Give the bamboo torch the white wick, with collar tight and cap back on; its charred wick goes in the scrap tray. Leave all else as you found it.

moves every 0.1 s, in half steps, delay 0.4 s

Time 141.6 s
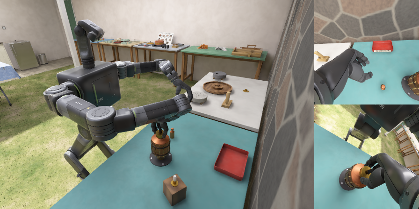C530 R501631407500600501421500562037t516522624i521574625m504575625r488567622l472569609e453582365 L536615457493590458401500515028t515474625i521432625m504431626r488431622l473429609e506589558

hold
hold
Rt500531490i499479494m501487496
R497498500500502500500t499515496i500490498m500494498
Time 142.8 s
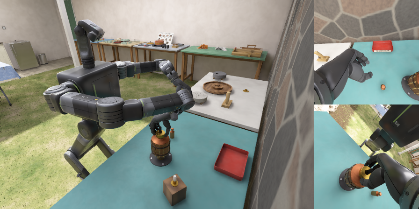C530 R502631408500600500407500536043t516519624i521576626m504577625r488569622l472571609e458577372 L536615457493590457401500515028t515474625i521432625m504431626r488431622l473429609e506589559

R494498501501610498500i500498500m500499500
R494498501501610498500m500497500e421480431 Le500504500
R496496502501610498500m500498500
R496496502501608498500
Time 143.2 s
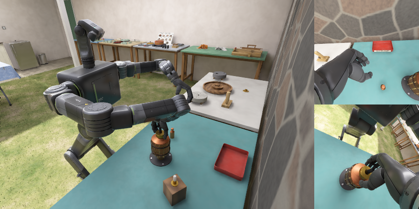C530 R501631408500600499444500583056t516512624i521584626m504583625r488580622l472582609e450577362 L536615457493590457401500515028t515474625i521432625m504431626r488431622l473429609e506589558

R498498503501604498500e442448471
R498498503501592498500
R498496503501578498500e476414510
R498498503500570500500
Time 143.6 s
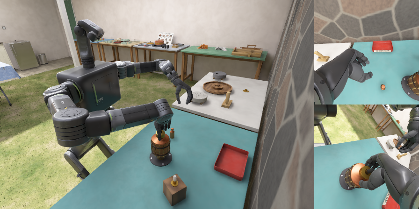C530 R501631408500600499516501599054t515512624i521581626m504581625r488581622l472583609e435574348 L536615457493590457401500515028t515474625i521432625m504431626r488431622l473429609e505589559

R499496502500562500500e500402542
R499496502501558498500
R497498500500554500500e508448533
R496498502500554500500e508498506
